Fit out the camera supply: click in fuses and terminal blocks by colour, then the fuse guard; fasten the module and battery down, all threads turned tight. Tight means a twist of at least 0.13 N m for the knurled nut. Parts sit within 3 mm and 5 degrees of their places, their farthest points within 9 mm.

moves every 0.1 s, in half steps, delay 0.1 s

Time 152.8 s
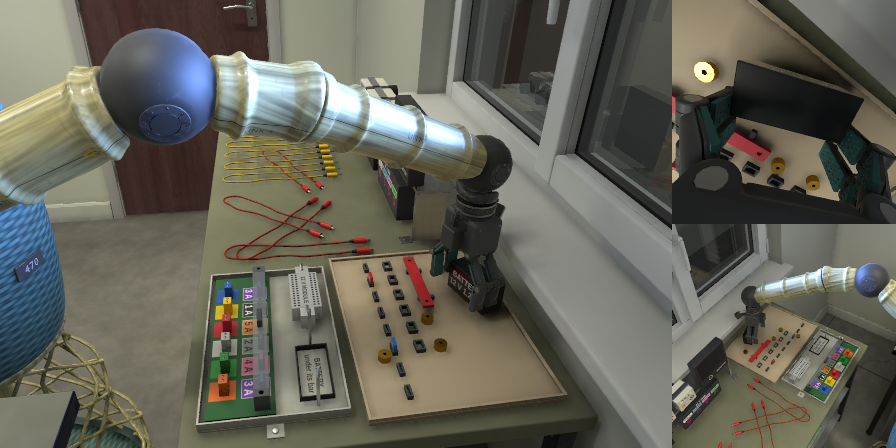C531 R555643436498600500545500410096e455541387

R481408493
R458420479500504498500e462428466
R433446463500508500500e453418451
R418470451502510500500
R414486448502512500500
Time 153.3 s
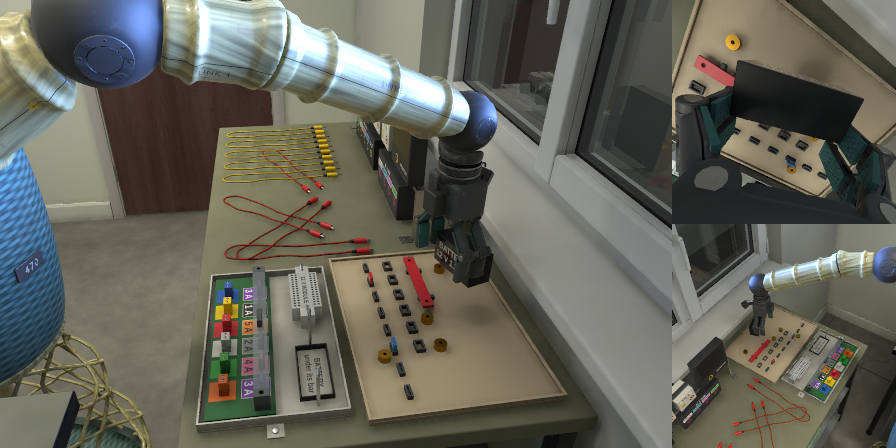C531 R544625430499600499541500409096e446524381

R410498449500512502500
R411498447500512502500
R411498445500514500500
R411496445500514500500
R411496447498512502500
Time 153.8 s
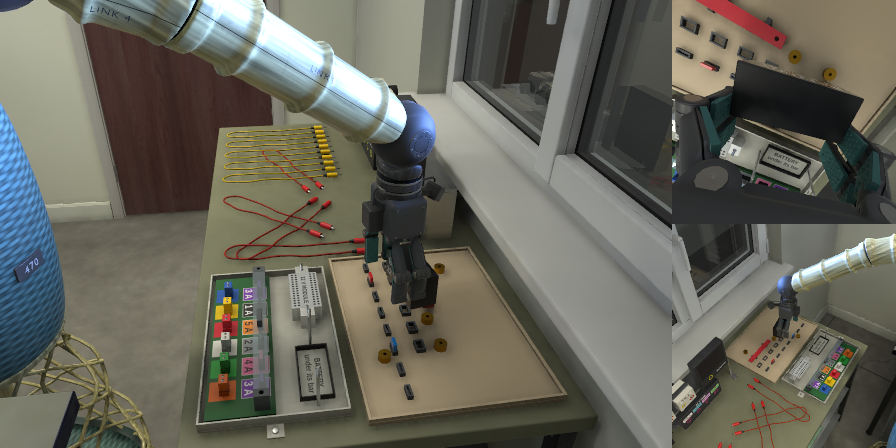C531 R520624416500600500530500404096e431505369

R411498447498512502500e443454463
R411500447500512500500
R411500445500512500500
R411504447500512502500
R418516451498512502500
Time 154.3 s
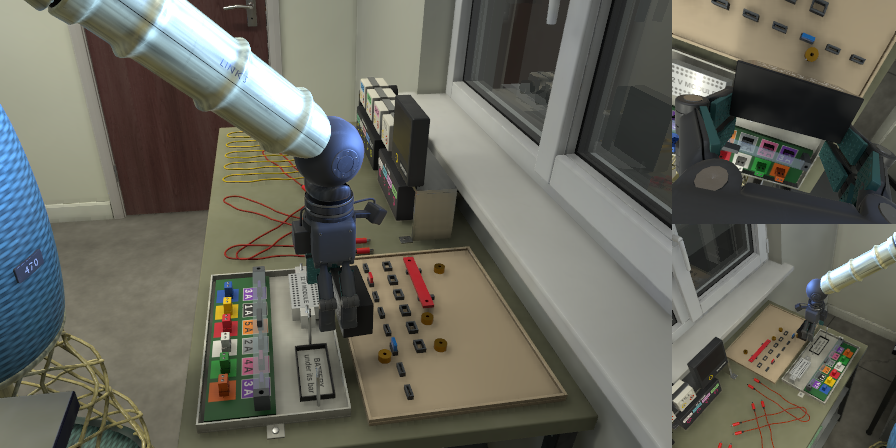C531 R496625402499600500519500402096e414492360

R441546464498508500500
R466570478500504500500
R486570490
R495552497
R498524500e517510507
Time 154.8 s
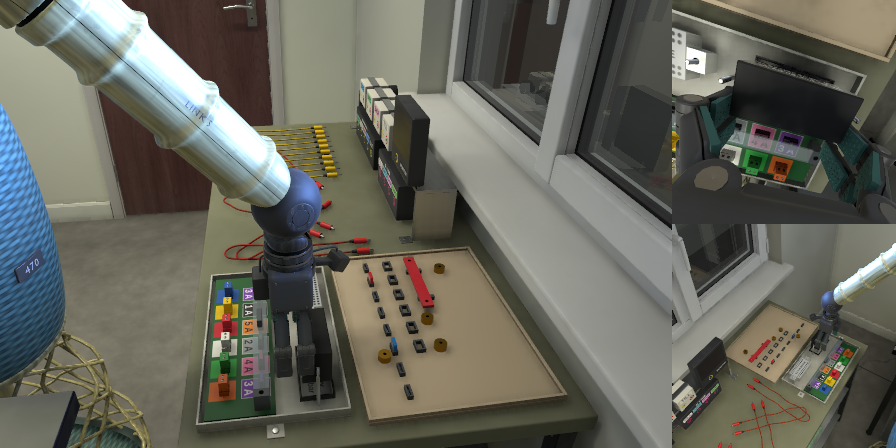C531 R484639394498600500513501401096e412490359

R498504502e504502501
hold
hold
R500502500500502498500
R500508500
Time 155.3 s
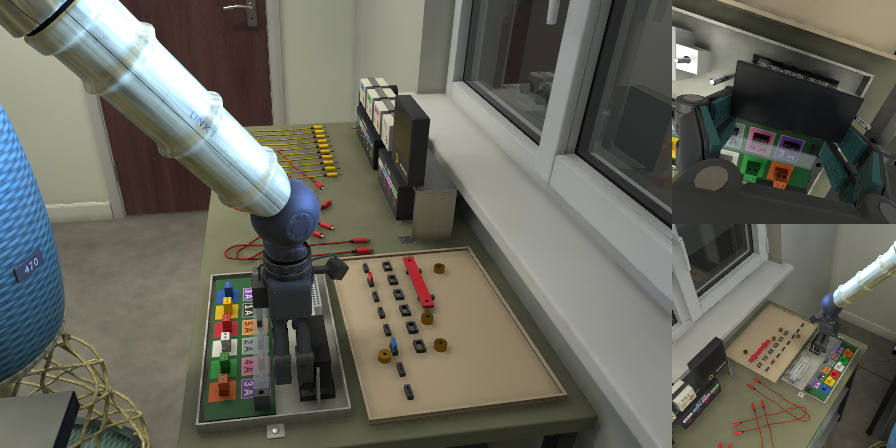C531 R484641395499600500513500401096e415492359

R500510502
R500508502
R500508500
R500506500
R500502500
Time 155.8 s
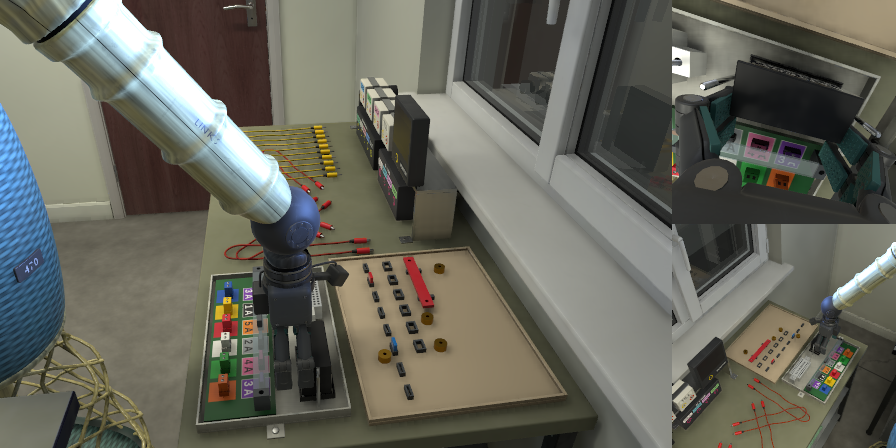C531 R484644395499600500513500401096e416493361

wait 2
R500498500
R500502500
R500504500
R500504502
hold
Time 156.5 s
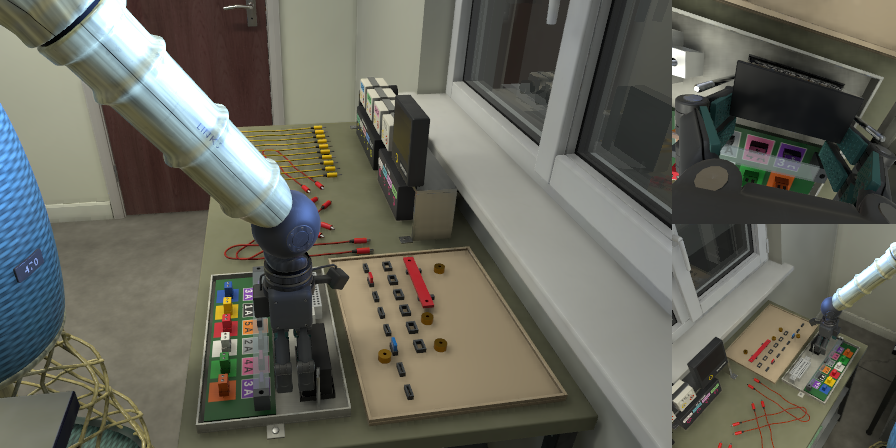C531 R484645395499600500513500401096e417493361

hold
R500500500500500500510
hold
hold
R498500500
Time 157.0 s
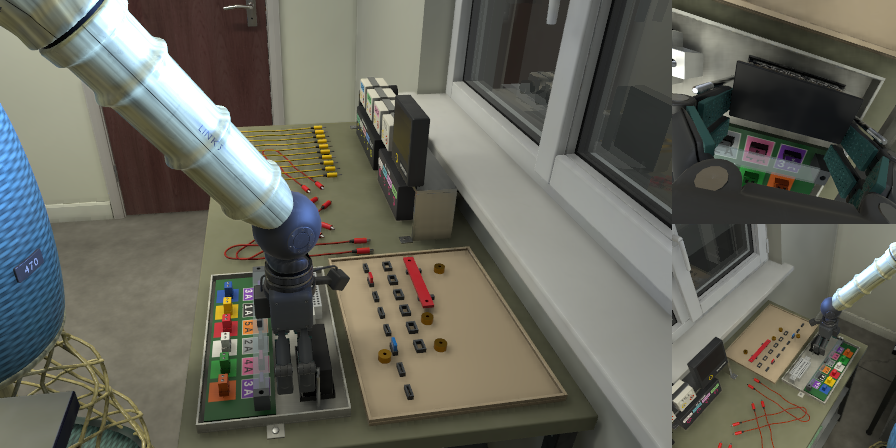C531 R484646395499600500513500401107e418494361

R498498500
R500482500
R502462500500500500495
R509438503e469480483
R521426506500500500476e470482481
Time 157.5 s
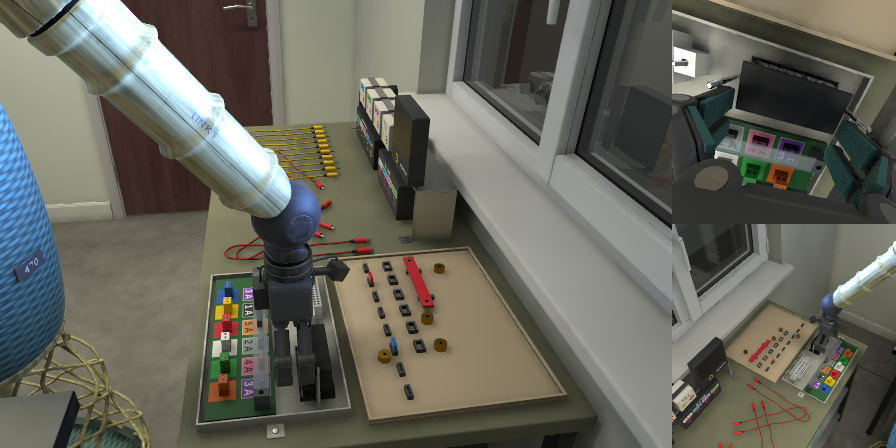C531 R484640395499600500513500401102e415492360

R551440513e497500492
R585462520500502500470e529520503
R596490524
R596502524500502500474
R587520521502500498500
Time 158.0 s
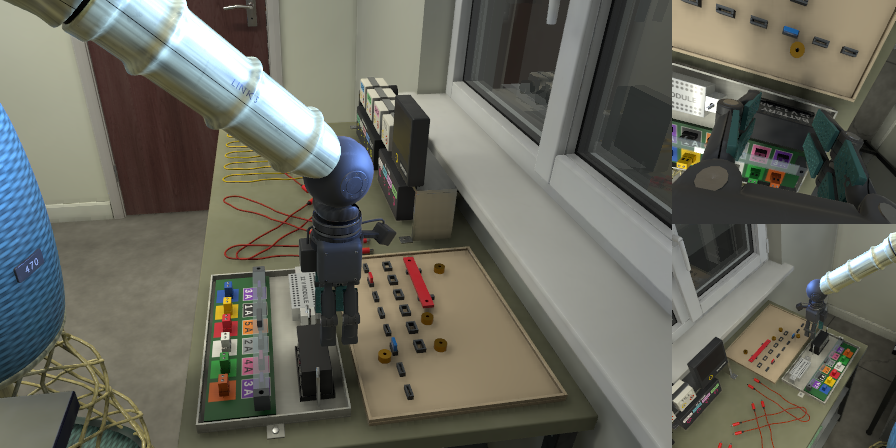C531 R503629399498600500513500401057e417494359

R574536517
R546546510
R517542505
R500526502
hold
